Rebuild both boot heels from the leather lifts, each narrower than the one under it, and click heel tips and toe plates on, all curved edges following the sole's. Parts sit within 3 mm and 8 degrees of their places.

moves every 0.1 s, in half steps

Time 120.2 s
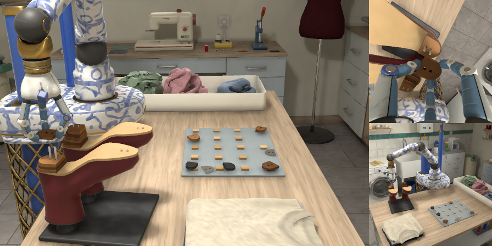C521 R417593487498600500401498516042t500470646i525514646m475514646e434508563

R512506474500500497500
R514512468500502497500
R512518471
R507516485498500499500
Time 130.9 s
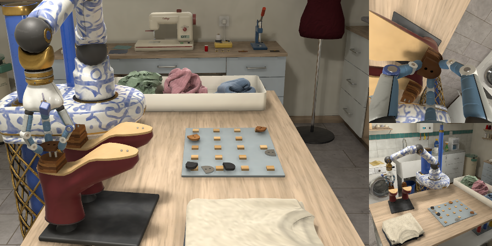C521 R420598480500600499401500517039t500472646i524514646m477514646e434514558

R500524500m513491494
R500522500t500509497i489493496m510493496
R499514502t500503499i496498499m504498499
R500506500t500499500i501500500m500501500
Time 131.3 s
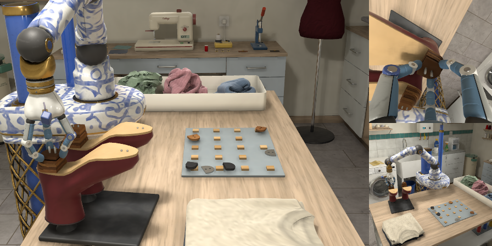C521 R420603480500600499401500517039t500472646i524514646m477514646e435515557

Rt500499500i501501500m499501500
Rt500498500i502501500m499501500
Rt500498500i502501500m498501500
Rt500497500i502501500m498501500
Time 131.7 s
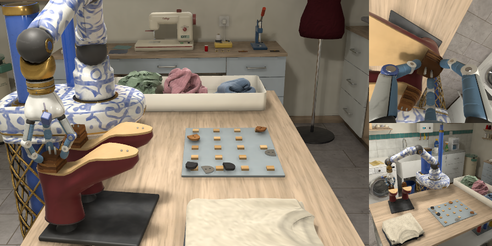C521 R420603480500600499401500517045t500469646i527515646m475515646e435515556

Rt500498500i501501500m498501500
R500490500
R502476501m498501500
R506456509500498500500t500499500i501501500
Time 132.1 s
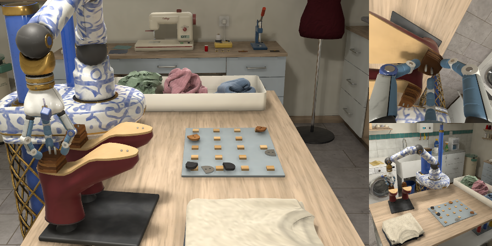C521 R420600480500600499401500516048t500467646i528516646m473516646e435514557

R517434521501494498500
R537440544500482500500m499500500
R558466572500468500500
R572486587502460501500
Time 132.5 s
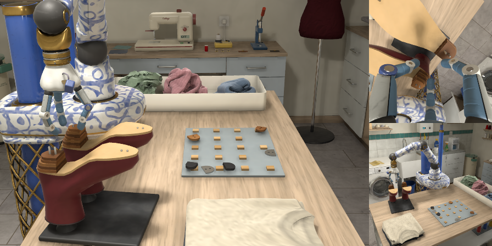C521 R430589492501600498400501499050t500466646i529517646m472516646e436505568

R575496590502458501500
R576500591502456501500t500502500i498499500m502499500
R575500593503456500500t500506498i493495498m507496498
R575498593503456500500t500502500i498498500m502499500
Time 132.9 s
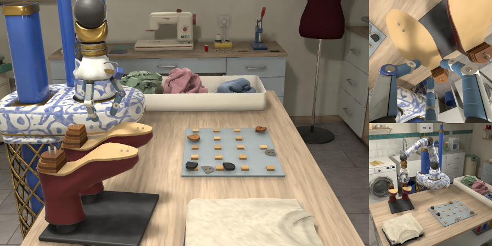C521 R447589512501600499406500466043t500470646i525514645m475514645e437495585

R576498591502456501500t500506499i492495498m508496498
R576500591502458501500t500498501i503502501m497502501
R575500590503458500500
R567500581503462500500t500496501
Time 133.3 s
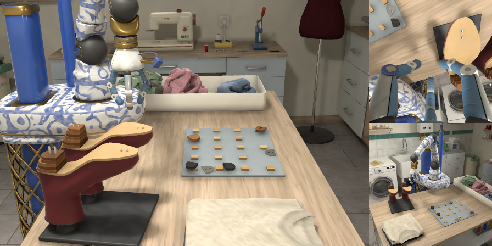C521 R464589532500600499422499438044t500469646i526515646m474515646e435490598

R557500571503470500500
R543500553503480500500
R527500533503490500500
R513498515
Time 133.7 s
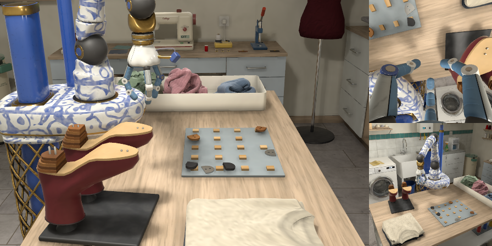C521 R472589542500600500430500428047t500468647i527516646m473516646e434489603

hold
R502500501
hold
hold
B495500500
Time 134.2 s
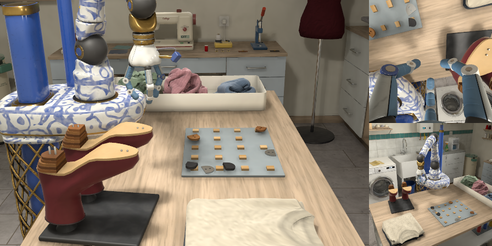C521 R472589543500600500430500428047t500468647i527516646m473516646e434489603

B484501500
B475502500
B476501500
B486500500
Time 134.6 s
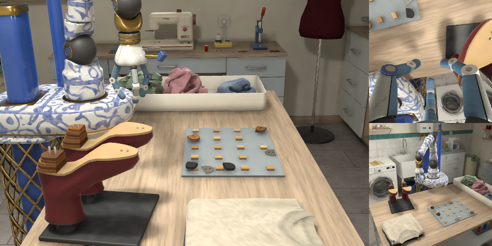C521 R463589543500600500430500428047t500468647i527516646m473516646e425489604

hold
hold
hold
hold
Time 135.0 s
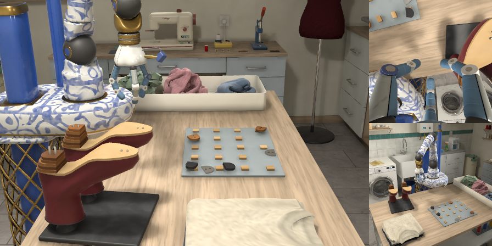C521 R462589543500600500430500428047t500468647i527516646m473516646e424489604

hold
hold
hold
R507508513500498500500
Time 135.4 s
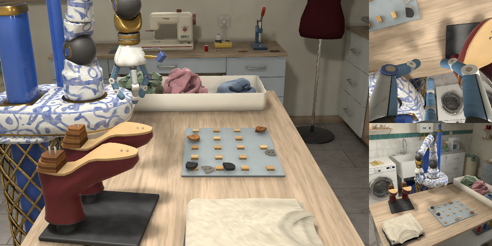C521 R462589543500600500430500428047t500468647i527516646m473516646e424489604

R519518532500494500500
R533532555500482500500
R547544576500468500500
R554552591500458500500
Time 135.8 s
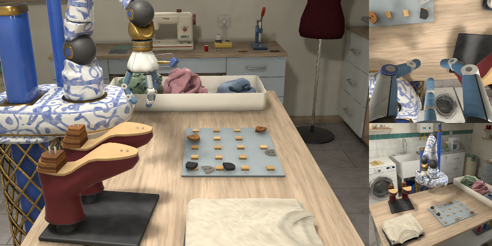C521 R470596555500600500441500419047t500468647i527516646m473516646e426489606

R557554596500454500500
R559554598501454498500
R559556598501454498500
R559556598501454498500
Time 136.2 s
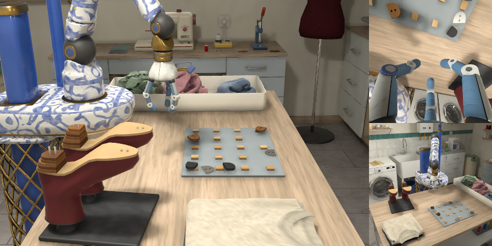C521 R485610579499600500477499403047t500468647i527516646m473516646e433490607

R557558596501454498500
R557560596501454498500
R558562595501454498500
R556568591501452498500
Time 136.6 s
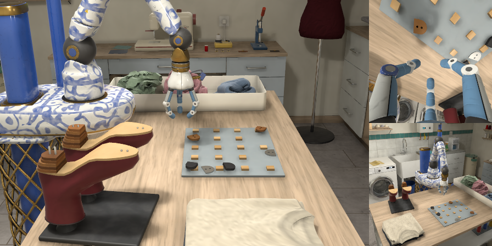C521 R498624600499600499513499401047t500468647i527516646m473516646e448496609

R553572586502454497500
R544572574502462497500
R535568557501470498500
R520552533501482498500
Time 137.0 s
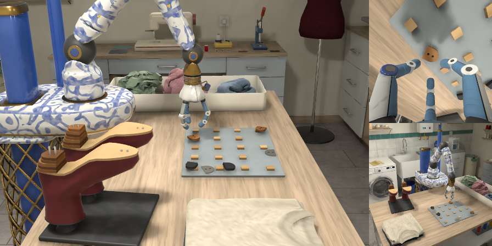C521 R506640615499600499539500408047t500468647i527516646m473516646e464506614

R510534513501492498500
R503516502
hold
hold
hold
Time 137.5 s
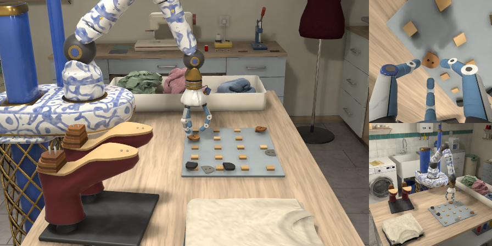C521 R507643616500600500540500409047t500468647i527516646m473516646e468509614

hold
R500508500
R503518500
R503530500
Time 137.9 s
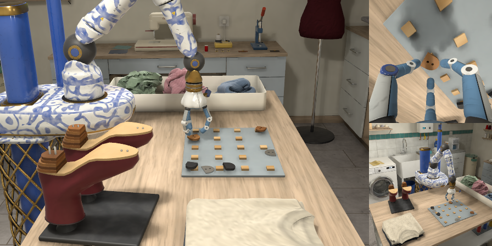C521 R508646616499600500540500409047t500468647i527516646m473516646e469511614

R503538500
R502530501
R500518500t500503500i498499500m501499500
R500508500t500505500i496498500m503498500
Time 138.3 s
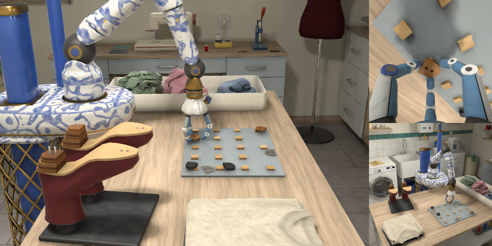C521 R508652616499600500540500409045t500469647i527515646m473516646e473515615

R500504500t500505500
Rt500505500i496498500m503498500
Rt500504500i496498500m503498500
Rt500499500i501500500m503498500
Rt500503499i497498499m503498499
R500498500t500509497i491494496m509495497
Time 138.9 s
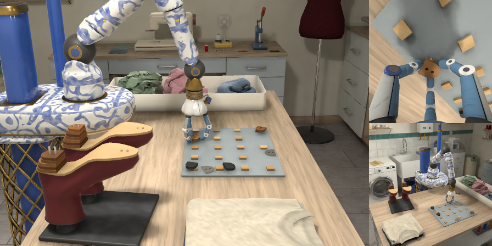C521 R508652616500600500540500409039t500473647i524514647m476514646e474516615

R500484500t500514495i484491493m514492494
R498464496t500514494i484491492m515491493
R488436483499508502500i484491493e455456486
R477416467499516502500
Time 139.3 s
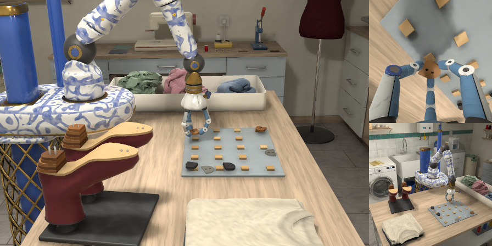C521 R507644614499600500538500408035t500475646i522514646m477513646e468510613

R464412445500530500500t500512495i485490493m515491493
R452418428500542500500
R445426418500546500500
R443432414499548502500
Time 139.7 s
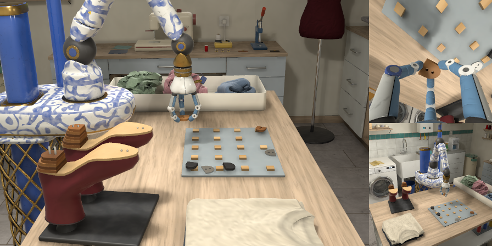C521 R497626600501600500511500401035t500475646i522513646m477513646e450497609

R440438411500548503500
R439440408500548503500
R442444405499548502500
R443446404499548502500
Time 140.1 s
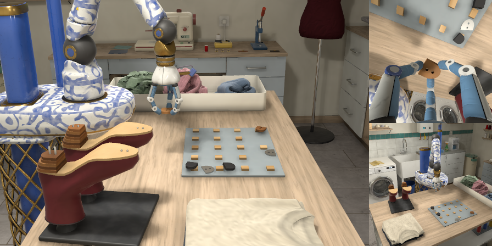C521 R483612580501600500475500403035t500475646i522513646m477513646e434491607

R440446404500548503500
R435448407500548503500
R432448408499548502500
R433450406499548502500
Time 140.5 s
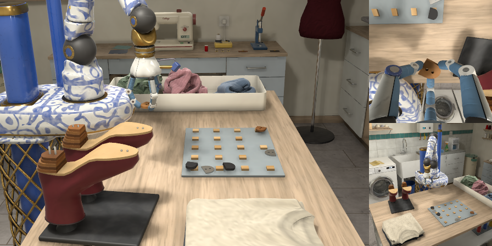C521 R469600560501600501442501418035t500475646i522513646m477513646e425489607

R434454405499548502500
R434460402499548502500
R434466399499548502500
R432474398500548503500
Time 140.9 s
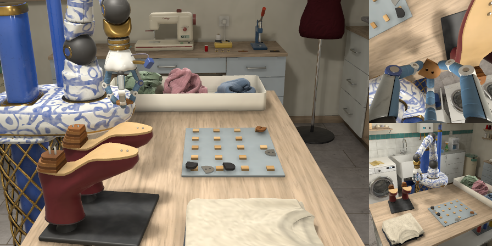C521 R454591538501600501417501445035t500475646i522513646m477513646e424489602

R432486398500548503500
R430496397499546502500
R430500397499546502500e515528431
R430502397499548502500
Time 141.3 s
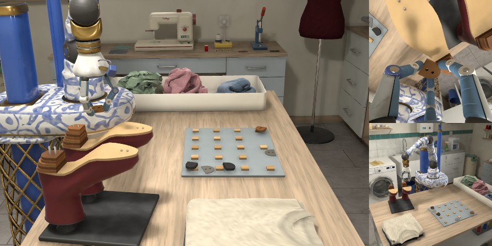C521 R440589518501600502404501474035t500475646i522513646m477513646e429494588

R430504397499548502500
R432506398497544500500
R439512408497534500500
R450516424497524500500
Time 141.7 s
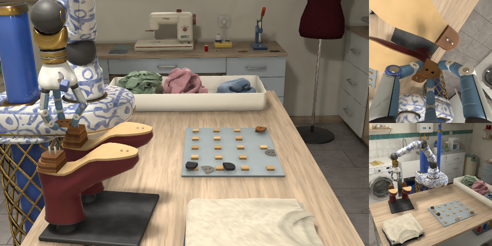C521 R425590496501600502400501508035t500475646i522513646m477513646e430505570

R466514449497512500500
R480508470
R491504486
hold
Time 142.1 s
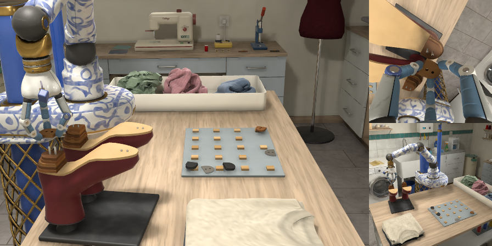C521 R418592486501600501401501516035t500475646i522513646m477513646e428510563

hold
hold
R504504491
R510508480500502500500
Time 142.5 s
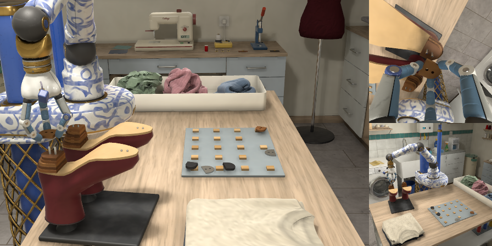C521 R419593485501600501401501515035t500475646i522513646m477513646e428511563

R512514471
R512518471
R508518483
R504514495
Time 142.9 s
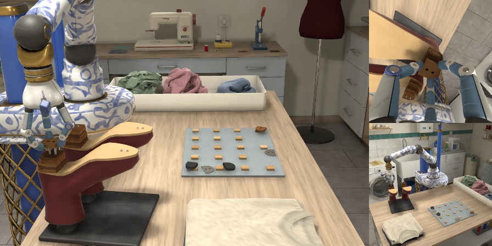C521 R421596480501600501401500516035t500475646i522513646m477513646e429516558

R502514501
R500516500
R500518500
R500516500t500509497i489492496m512493495
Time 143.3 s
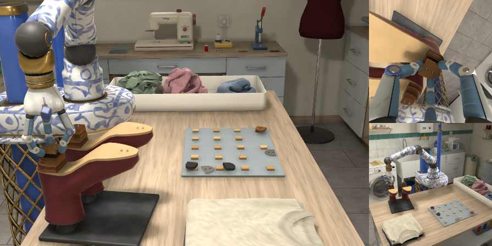C521 R421600480501600501401501516035t500475646i522513646m477513646e430517557

R502510501t500503499i496497499m504498499
R500506500t500499500i500501500m499500500
Rt500499500i501501500m499501500
Rt500499499i502501500m499501499
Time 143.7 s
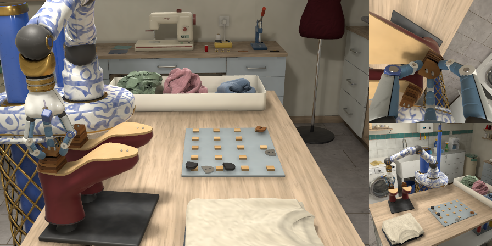C521 R421601480501600501401500516039t500473647i523514646m475514646e430517557

Rt500498499i502501500m499501499
Rt500497500i503502500m497502500
Ri503502500
Ri503502500m499501500
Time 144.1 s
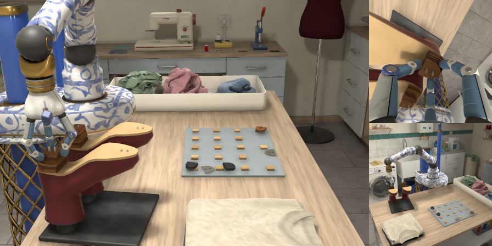C521 R421602480501600501401500516044t500471646i526516646m473515646e430517557

R500488500t500498500i501500500
R502470501i500500501m500500501
R513452515500498500500i500500501
R532440534500496500500
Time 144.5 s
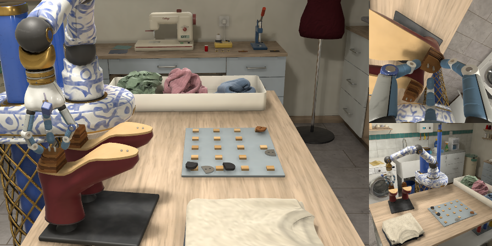C521 R422596481501600501401501516047t500469646i527516646m473516647e430515559

R556452558500490500500t500499500
R576476578502484501500
R584492587502480501500
R586498591502476501500
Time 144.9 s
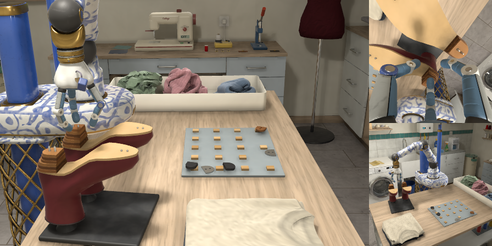C521 R437589497500600500400500505047t500468646i527516647m473516647e435504574

R586500591503474500500
R588500590501474498500
R588498590500474500500
R586498591502474501500
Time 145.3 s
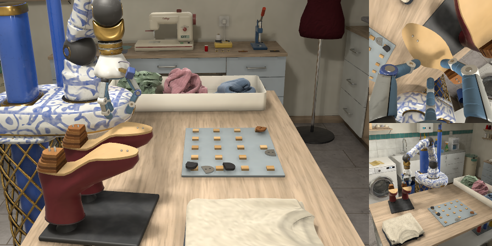C521 R455589514501600500401501487047t500468646i527516647m473516647e436496589

R586502588503474500500
R584508587501474498500
R584516587500476500500
R583522589502476501500e511498521
